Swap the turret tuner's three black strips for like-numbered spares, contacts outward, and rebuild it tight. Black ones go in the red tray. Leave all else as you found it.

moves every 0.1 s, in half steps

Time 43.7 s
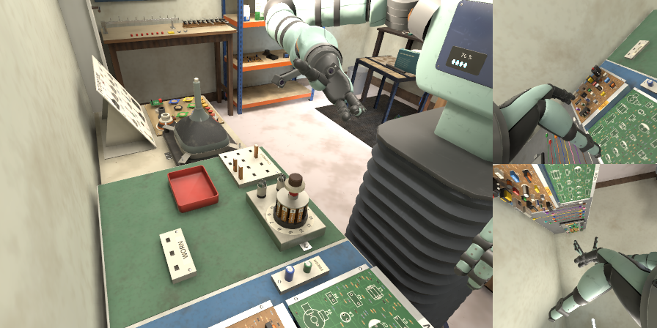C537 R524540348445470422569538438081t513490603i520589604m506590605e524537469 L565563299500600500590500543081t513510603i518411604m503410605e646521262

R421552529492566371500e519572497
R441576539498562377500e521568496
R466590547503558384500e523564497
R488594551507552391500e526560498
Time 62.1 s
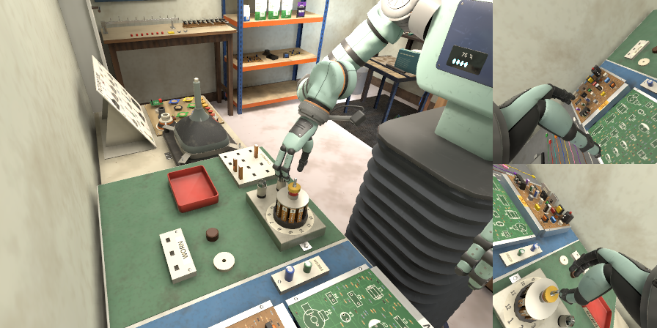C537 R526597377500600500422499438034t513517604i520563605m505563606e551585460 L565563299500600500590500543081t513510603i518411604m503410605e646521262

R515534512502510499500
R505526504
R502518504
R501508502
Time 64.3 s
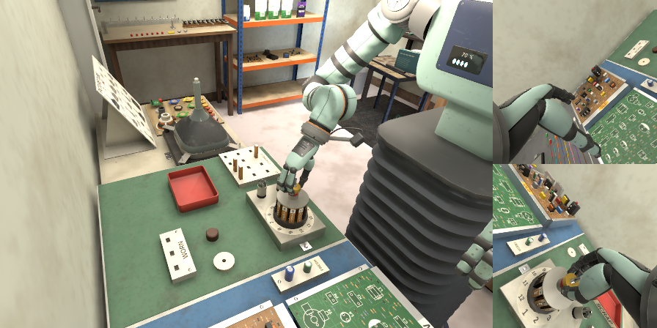C537 R529610379500600501422500437020t513522604i520554605m505555605e554585465 L565563299500600500590500543081t513510603i518411604m503410605e645521262

R500498504499428498500i499491497m500491497
R499498503499408498500t500520494i499489497m500490496
R499498503499400498500t500522492i498488496m500488495
R499498503499398498500t501525491i498487496m500488495e449436510
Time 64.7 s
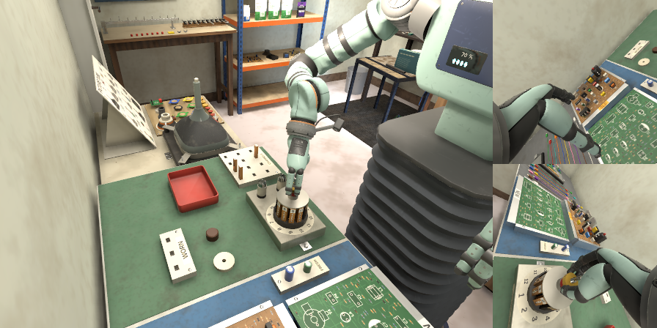C537 R529610379500600501475501403020t514522604i520554605m505555605e543572474 L565563299500600500590500543081t513510603i518411604m503410605e645521262

R499498503499398498500
R498496501499402498500e459466469
R500496500499418498500t500525491
R500496500497438499500t500519494i498490497m500491497
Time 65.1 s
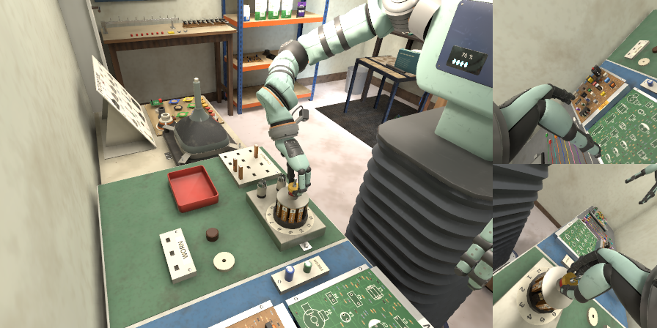C537 R529610379500600501538501407019t515522604i520554605m505555605e534564469 L565563299500600500590500543081t513510603i518411604m503410605e645522262

R500496500500466500500t499507498i499497499m500497499
R500496500500488500500t499500500i500501500m500501500
R501496502t499499500i500501500m500501500
R503496501t499499500i500501500m500502500
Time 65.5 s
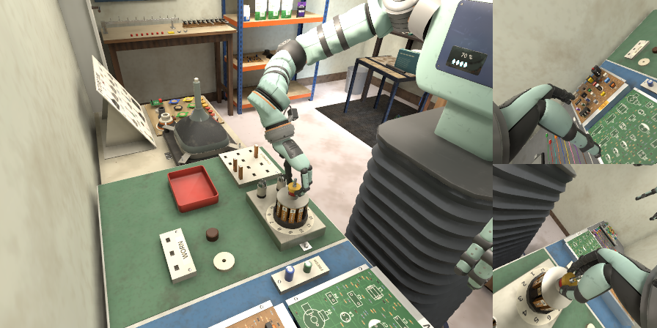C537 R529610379500600500557500418023t515521604i521556606m505556605e533563467 L565563299500600500590500543081t513510603i518411604m503410605e646521262

R509496491t499498500i500502500m500502500
R512496480t499496500i500506500m500505500
R497496472i500505500m500504500
R476496472t498503499
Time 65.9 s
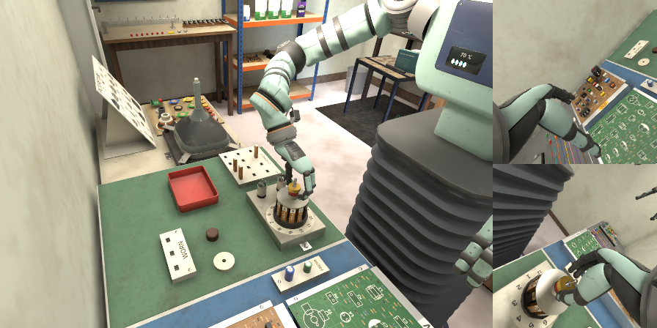C537 R529610376500600500557500418037t515511605i521561606m505561605e532563463 L565563299500600500590500543081t513510603i518411604m503410605e645521262

R468498503t497506499
R469498541t498505500
R497498547m501500500
R527496536t500501500
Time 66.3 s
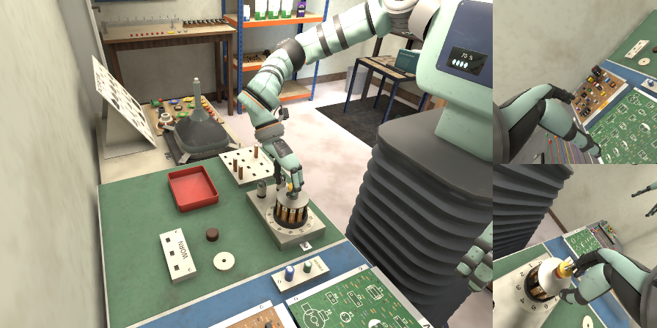C537 R524609380500600500557500418034t512517604i520567606m505561605e532562466 L565563298500600500590500543081t513510603i518411604m503410605e646521262

R541498535
R541498533i500491499m500499500
R540500500m500493499
R535500462i499499499m500492498
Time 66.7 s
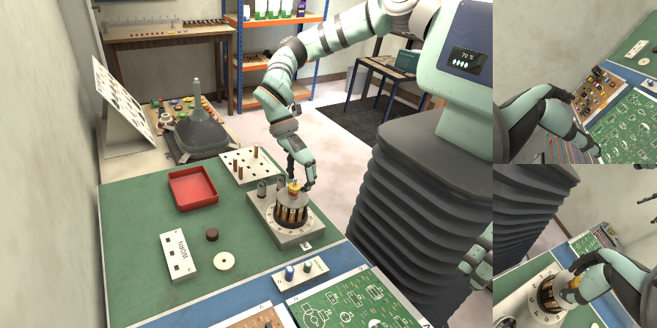C537 R533609383500600500557500418032t513517604i520560605m505563606e535562471 L566563299500600500590500543081t513510603i518411604m503410605e646521262

R505498457i500501500m500497499
R476498470m501500500
R463496472m500501500
R461496473t493503500
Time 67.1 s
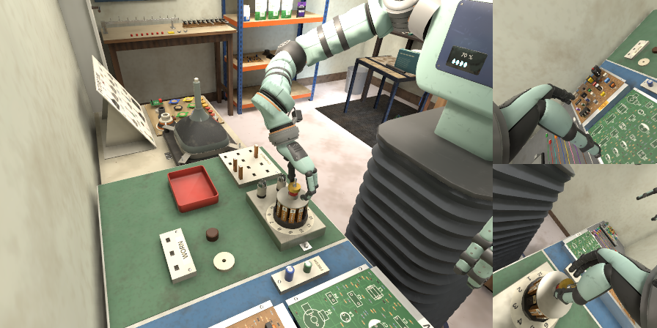C537 R530610376500600500556500417039t519510605i520561605m506561605e532563464 L565563299500600500590500543081t513510603i518411604m503410605e645521262

R462496504t491509499m500501500
R467496541t495508499
R499498546t500502500
R528498533
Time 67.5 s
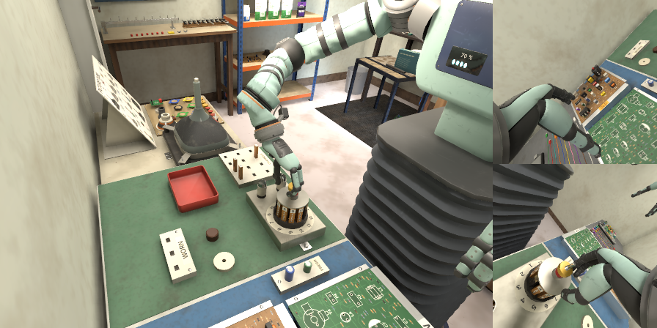C537 R524609380500600500557500418033t511518604i519566606m506562605e532561466 L565563298500600500590500543081t513510603i518411604m503410605e646521262

R541498535
R541498533t501499500i500492499
R540500500i500494499m500493499
R533500463i500499500m500492499e498518465
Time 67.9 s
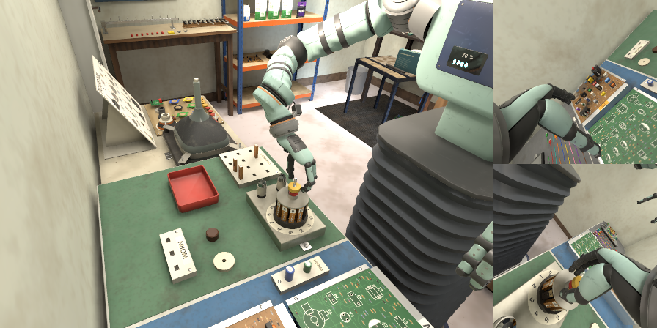C537 R533609383500600500557500418032t512517604i520560605m506563605e534562471 L566563299500600500590500543081t513510603i518411604m503410605e646521262

R505498457m500498500e493514456
R476498470
R465496471i500501500
R461496473t493504500
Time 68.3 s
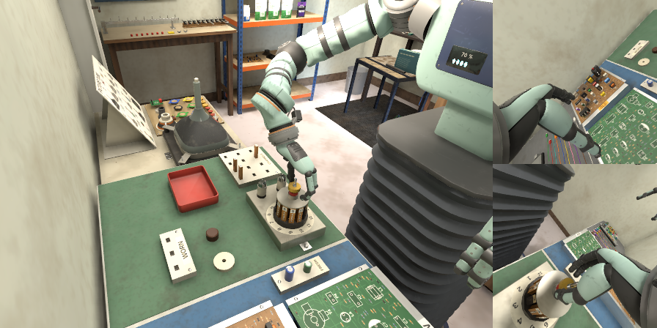C537 R530610376500600500556500417039t518509605i520561605m506561605e532563463 L565563299500600500590500543081t513510603i518411604m503410605e645521262

R462496506t492509499
R469496541t496508499
R499496546t500502500
R528496533
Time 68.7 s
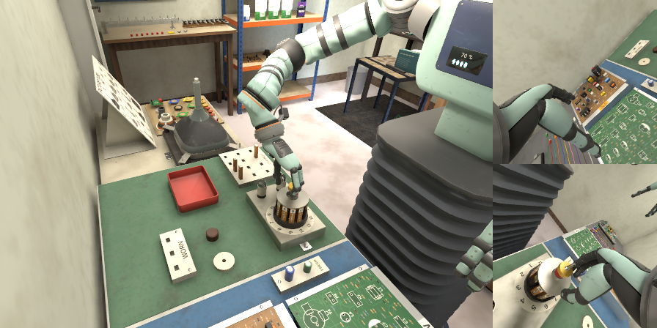C537 R524609380500600500557500418033t511518604i519566606m506561605e532562466 L565563298500600500590500543081t513510603i518411604m503410605e646521262

R540498534t502499500
R541500533t501499500i500492500
R541500501i500494500
R534500465i500499500m500493498
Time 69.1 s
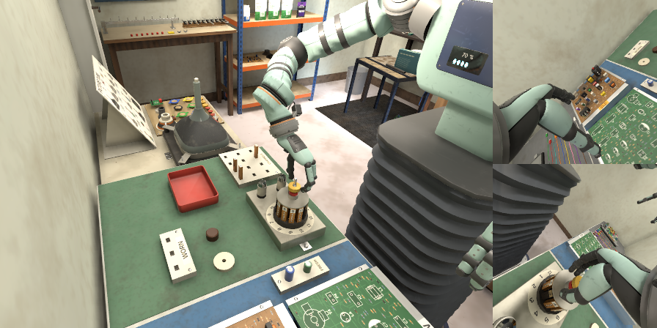C537 R533609383500600500557500418032t513517604i520561605m506563606e535562471 L566563299500600500590500543081t513510603i518411604m503410605e646521262

R505498457m500498500
R477498473
R474496498m500501500
R480494515t493503500
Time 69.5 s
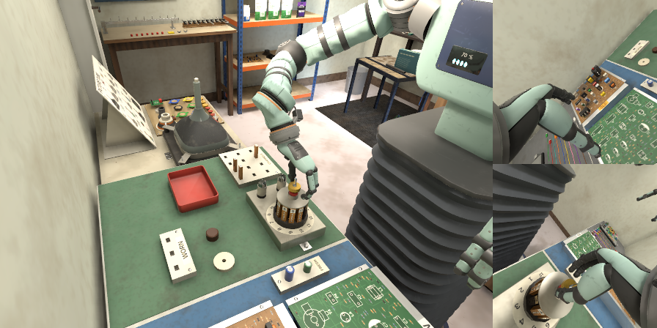C537 R531610378500600500557500418035t517514605i520561605m505561605e533563466 L565563299500600500590500543081t513510603i518411604m503410605e645521262

R491494514
R498496505
Rt500501500
Rt501500500
R503498501
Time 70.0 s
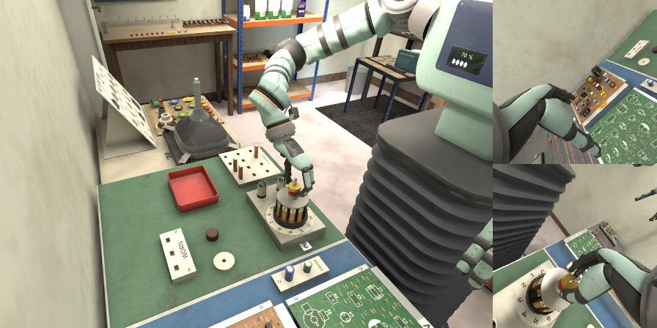C537 R530609379500600500557500418032t512517605i520561605m505562605e533562467 L565563299500600500590500543081t513510603i518411604m503410605e646521262

R507500492
R509500482
R494498471
R476498472
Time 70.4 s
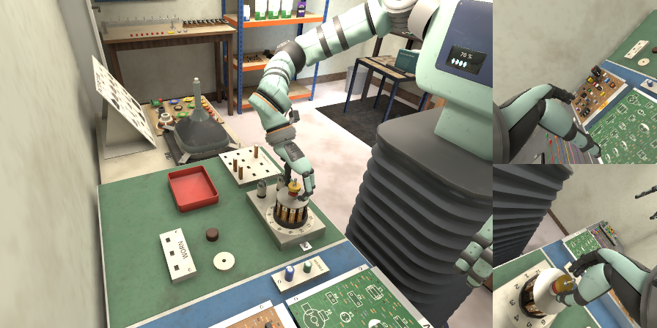C537 R529610375500600500557500418038t514511605i520561605m505562605e532563463 L565563299500600500590500543081t513510603i518411604m503410605e645521262

R466498504t498508499
R467496541
R497496547t500502500
R528498533t500499500
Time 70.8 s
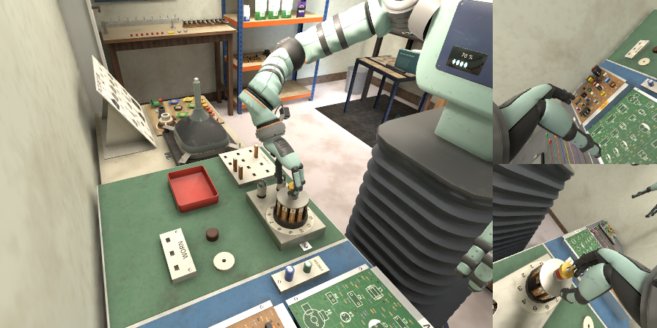C537 R525609380500600500557500418034t512518604i519568606m505562605e532561466 L565563298500600500590500543081t513510603i518411604m503410605e646521262

R541500535
R540498534i500492499m500499500
R540498500i500494499m501493499
R535500462i500499500m500492499e497518463
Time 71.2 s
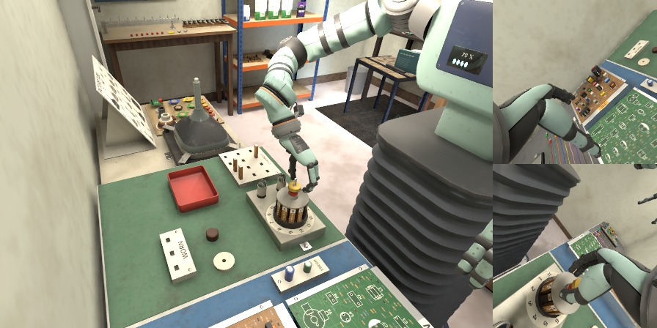C537 R533609383500600500557500418032t512517604i520560605m505563605e534562471 L566563299500600500590500543081t513510603i518411604m503410605e646521262

R505498457m500497500e493514456
R476498470m500500501
R463496472t499501500i500501500m500501500
R461496473t493504500
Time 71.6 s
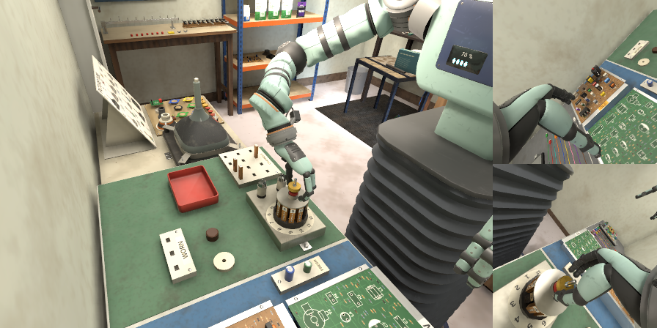C537 R529609375501600500557500418039t516509605i520561605m505561605e533563463 L565563299500600500590500543081t513510603i518411604m503410605e645521262

R462496504t492509499
R467498541t497507499
R499498546t500502500
R531496534
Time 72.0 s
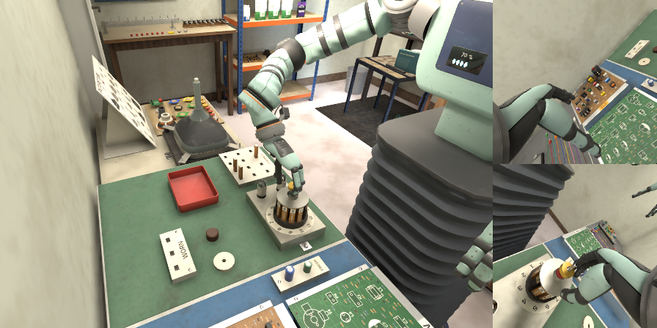C537 R525610380500600500556500417034t511518604i519568606m505561605e533562466 L565563298500600500590500543081t513510603i518411604m503410605e646521262

R542498534t501499500
R540498534i501492499
R538500501m501493499
R533500463i500499500m500492499
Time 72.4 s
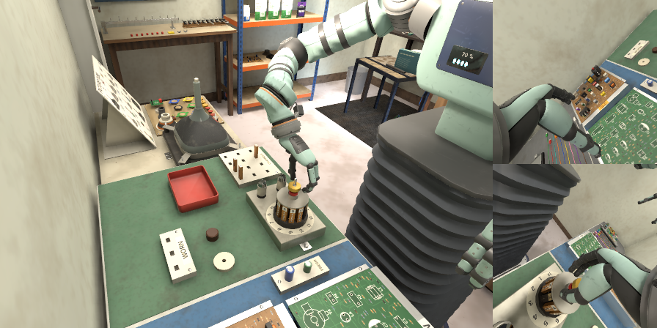C537 R534610382500600500557500418032t512517604i520560605m505562605e535562471 L566562299500600500590500543081t513510603i518411604m503410605e646521262

R505498457m500498499
R476498470m500501500
R465496471m500501500
R461496473t493504500
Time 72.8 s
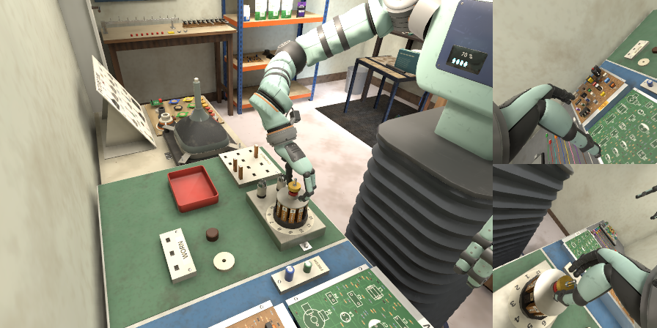C537 R530610376500600500557500417039t518509605i520561605m505562605e532563463 L565563299500600500591500543081t513510603i518411604m503410605e645521262

R462496504t493509499
R467496541t497507499
R499498546t500502500
R531496534t501500500
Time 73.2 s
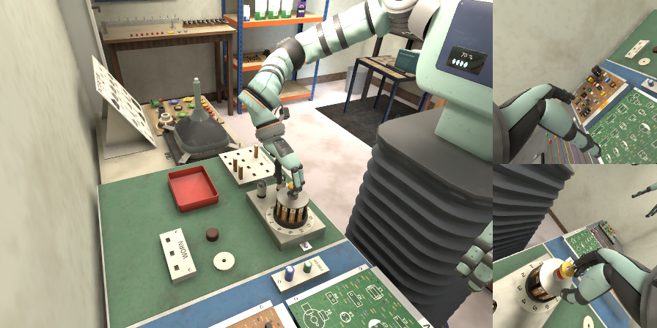C537 R525609380500600500557500417034t512518604i519568606m505562605e532561466 L565563298500600500590500543081t513510603i518411604m503410605e646521262

R542498534
R540498534t501499500i500492499
R538500501e507512501
R535500462i500499500m500493499e498520465
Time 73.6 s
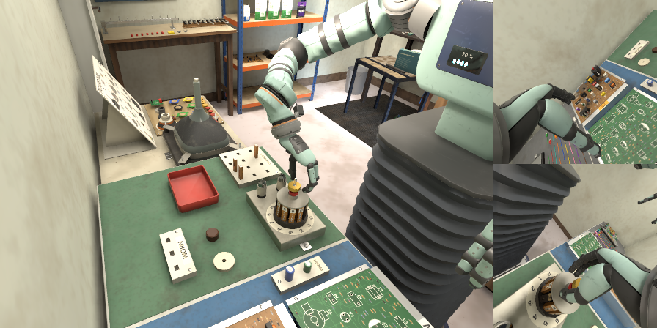C537 R534610382500600500557500418032t513517604i520560605m505562605e535563471 L566563299500600500590500543081t513510603i518411604m503410605e646521262

R505498457m500498500
R476498470i500501500
R464496474i500501500m500501500
R464496474t495506500
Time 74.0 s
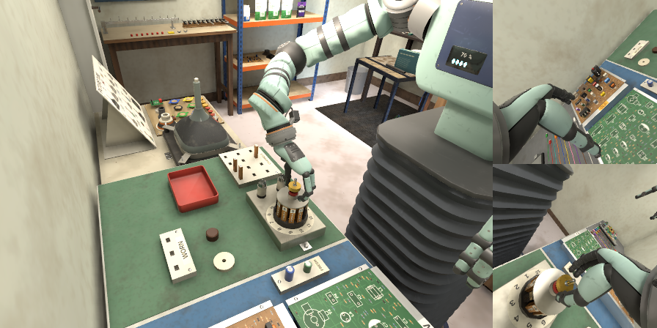C537 R529609375501600500557500418038t513511605i520561605m505561605e532563463 L565563299500600500590500543081t513510603i518411604m503410605e645521262

R464498505t497509499
R470496542t499505500
R497496547t500501500
R528498533
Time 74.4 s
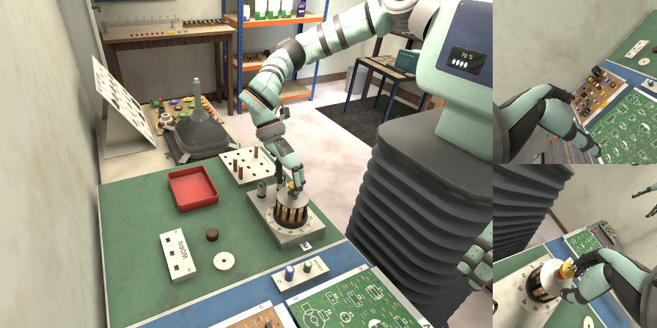C537 R525609380500600500557500418034t512518604i520568606m505562605e532562466 L565563298500600500590500543081t513510603i518411604m503410605e646521262

R540498534t501499500i500494500
R539498532i500492500
R538500499m501493499
R533500463i500499500m500493499
